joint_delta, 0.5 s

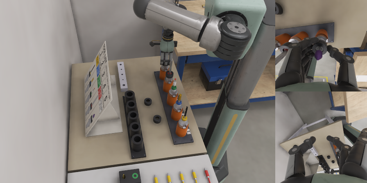R joints 125 69 -128 123 -79 8 -39, 416 -370 1134, -1 1 -100, -100 1 1, 30, tips 0 -24 145, 23 103 129, 0 23 147, -23 99 133. L joints 96 -21 -116 101 -65 3 -53, 287 -123 998, -1 8 -100, 10 -99 -8, 35, tips 0 24 144, 23 -16 144, 0 -29 147, -23 -18 145. Torso joints 909. Base. Camera 289 984 1951, 9 -66 -74, -99 -15 1

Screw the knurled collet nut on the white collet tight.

R502500501500498502501499t500500500i500499500m500500500r500504496 L497496507506483486310485t500481493i500504499m500521494r500504498 T498 B500500500
